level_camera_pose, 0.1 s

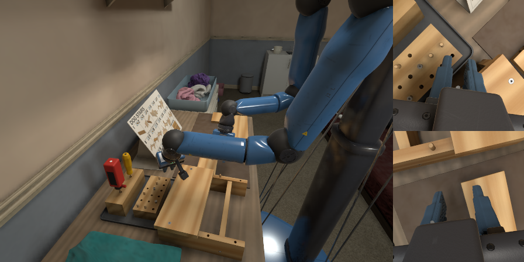R 99 567 699, -19 92 -36, -95 -8 29, 40. L -116 543 611, -21 87 45, 91 0 42, 20. Base. Camera 681, 0 52 85, 100 0 0
R525642425481592464405492529040 L471636403479587545591500542020 B500500500

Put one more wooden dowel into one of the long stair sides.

L462638401473587542584501554020
